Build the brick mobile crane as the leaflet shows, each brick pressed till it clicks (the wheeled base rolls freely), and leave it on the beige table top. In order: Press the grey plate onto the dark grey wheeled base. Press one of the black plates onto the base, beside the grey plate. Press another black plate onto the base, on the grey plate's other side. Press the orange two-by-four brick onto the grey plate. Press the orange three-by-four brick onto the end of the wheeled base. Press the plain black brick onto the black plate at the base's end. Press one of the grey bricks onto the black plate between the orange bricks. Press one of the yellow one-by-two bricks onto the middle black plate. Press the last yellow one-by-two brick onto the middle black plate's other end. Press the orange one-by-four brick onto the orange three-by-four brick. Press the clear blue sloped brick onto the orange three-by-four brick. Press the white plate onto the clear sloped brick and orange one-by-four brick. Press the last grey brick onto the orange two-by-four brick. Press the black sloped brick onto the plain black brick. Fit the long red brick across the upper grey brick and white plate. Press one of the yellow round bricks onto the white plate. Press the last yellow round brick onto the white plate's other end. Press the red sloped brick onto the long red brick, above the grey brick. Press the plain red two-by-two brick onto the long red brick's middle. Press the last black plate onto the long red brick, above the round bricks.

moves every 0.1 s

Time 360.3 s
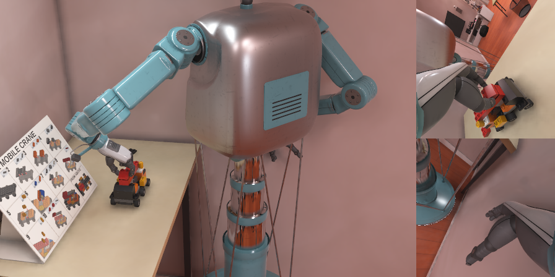C527 R575751698541591495423537551096t515488623i521606624m504606625e622664648 L430719616507594533401501516014t514474623i515433625m507455563e434638555

hold
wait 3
L500501499
L500498500500500500500
L500497500501500500500
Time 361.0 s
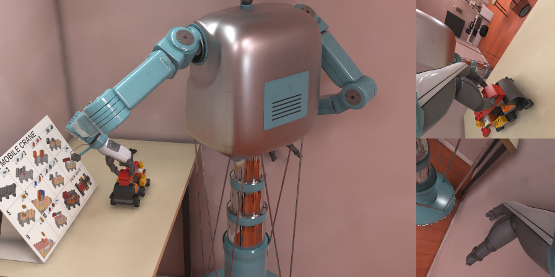C527 R574751698541591495423537551096t515488623i521606624m504606625e622664648 L430719616507594533401501516015t514474624i515433625m507455563e434638555

L499496501
L499498500501500500500
L500500500
L500502500
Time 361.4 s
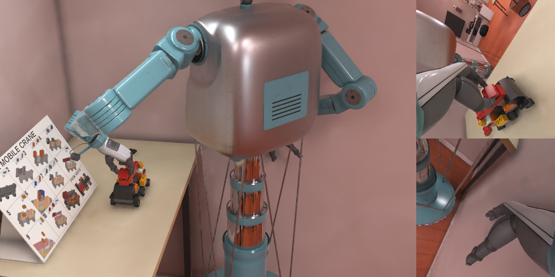C527 R574751698541591495423537551096t515488623i521606624m504606625e622664648 L430718616507594535401501516015t514474624i515433625m507455563e434638555

L500502500
L500502500
L500502500
hold
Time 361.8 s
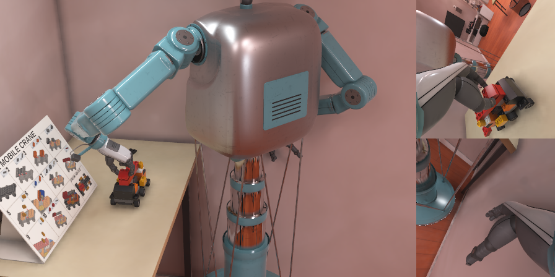C527 R574751698541591495423537551096t515488623i521606624m504606625e622664648 L430719616507594535401501516015t514474624i515433625m507455563e434639555

hold
hold
hold
hold
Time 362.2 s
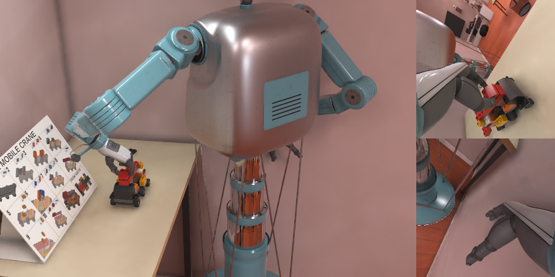C527 R574751698541591495423537551096t515488623i521606624m504606625e622664648 L430719616507594535401501516015t515474624i515433625m507455563e434639555

Lt503483496
hold
hold
hold
